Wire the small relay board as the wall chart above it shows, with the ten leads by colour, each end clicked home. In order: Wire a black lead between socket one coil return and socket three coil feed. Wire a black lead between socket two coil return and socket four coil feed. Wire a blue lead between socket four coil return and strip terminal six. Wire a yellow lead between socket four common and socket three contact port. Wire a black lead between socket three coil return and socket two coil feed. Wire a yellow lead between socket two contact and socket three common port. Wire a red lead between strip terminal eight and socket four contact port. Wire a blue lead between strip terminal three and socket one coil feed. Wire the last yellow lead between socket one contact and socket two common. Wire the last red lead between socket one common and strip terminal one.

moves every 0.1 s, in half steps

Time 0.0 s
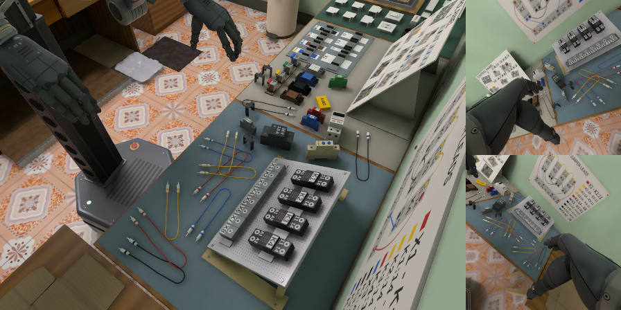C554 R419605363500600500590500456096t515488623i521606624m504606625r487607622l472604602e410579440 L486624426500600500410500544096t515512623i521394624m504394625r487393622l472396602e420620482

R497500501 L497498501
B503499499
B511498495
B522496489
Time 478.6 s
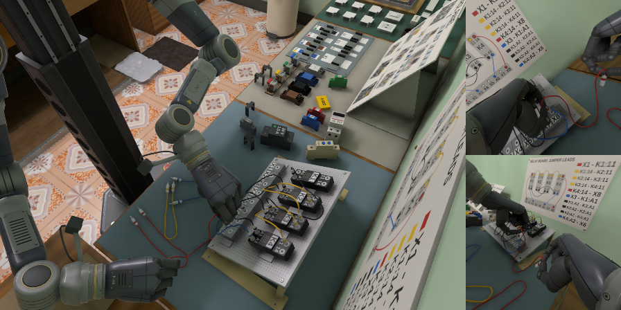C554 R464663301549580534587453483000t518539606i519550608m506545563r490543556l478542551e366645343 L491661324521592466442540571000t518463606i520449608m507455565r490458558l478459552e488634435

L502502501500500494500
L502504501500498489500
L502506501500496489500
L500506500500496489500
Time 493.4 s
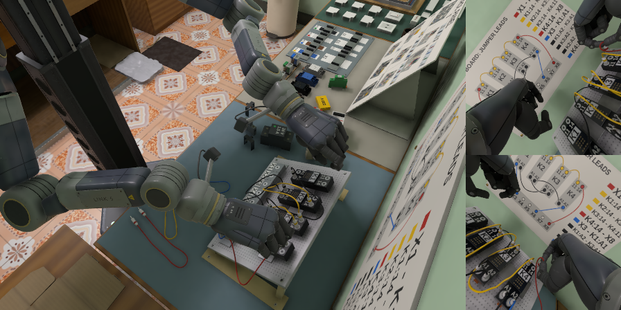C554 R516645304545587479582450472000t518539606i519550608m506545563r490543556l478542551e396637327 L548638341553578466465557575009t518470606i518436607m506457574r490460566l479461559e506620457

hold
hold
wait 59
R500504500
R502508501
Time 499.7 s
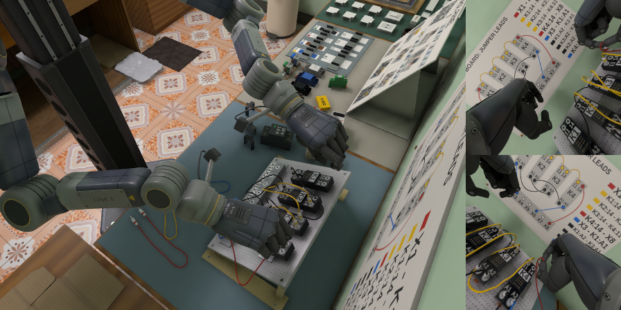C554 R517646304545587479582450472000t518539606i519550608m506545563r490543556l478542551e396637327 L548638341553578466465557575009t518470606i518436607m506457574r490460566l479461559e506620457

R500506500
hold
R497500501
hold
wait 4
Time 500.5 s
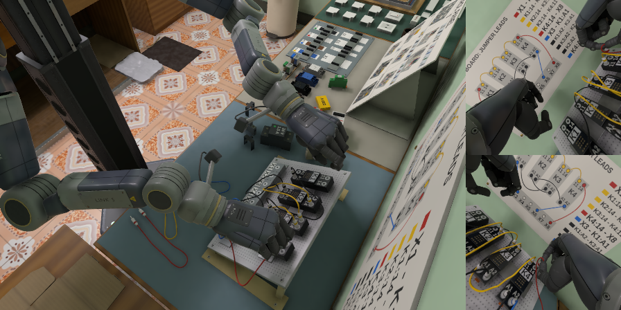C554 R517647304545587479582450472000t518539606i519550608m506545563r490543556l478542551e396637327 L548638341553578466465557575009t518470606i518436607m506457574r490460566l479461559e506620457

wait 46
R500500500
R501502498
R501504498
R500506500
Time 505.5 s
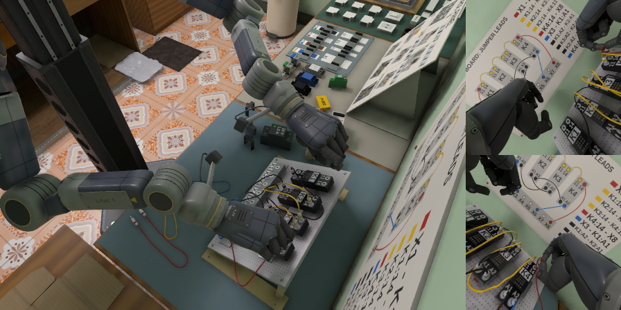C554 R517647304545587479582450472000t518539606i519550608m506545563r490543556l478542551e397637327 L548638341553578466465557575009t518470606i518436607m506457574r490460566l479461559e506620457

R500508500
R500508500
hold
hold
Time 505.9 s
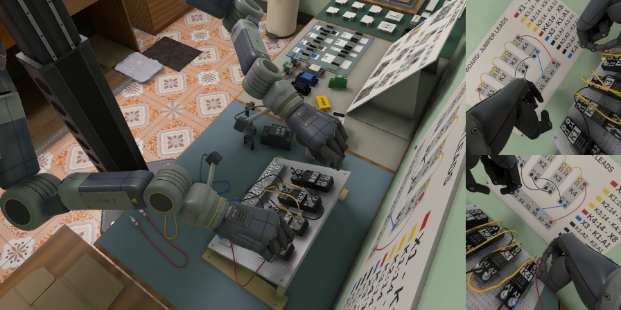C554 R517648304546586479582450472000t518539606i519550607m506545563r490543556l478542551e397637327 L548638341553578466465557575009t518470606i518436607m506457574r490460566l479461559e506620457

R501512498t502514492i503487491
R501516498t502516490i503485489
R501520496
R503522497
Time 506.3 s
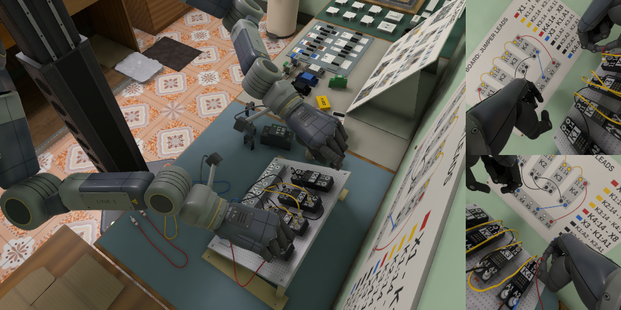C554 R517648303546586479582449473000t518539605i520550607m506545563r490543556l478542551e397637327 L548638342553578466465557575009t518470606i518436607m506457574r490460566l479461559e506620457

R506526496
R506530494
R503528492
R503524492
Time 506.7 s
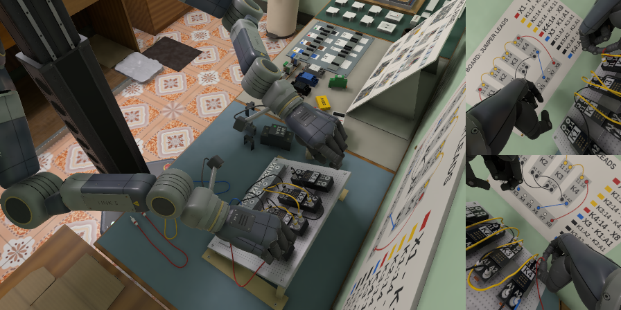C554 R518650303546586479582449473000t518539604i520550606m506545563r490543556l478542551e397637327 L548638342553578466465557575009t518470606i518436607m506457574r490460566l479461559e506620457

R505520498
R504520499
R502522501t502516492
R500522500
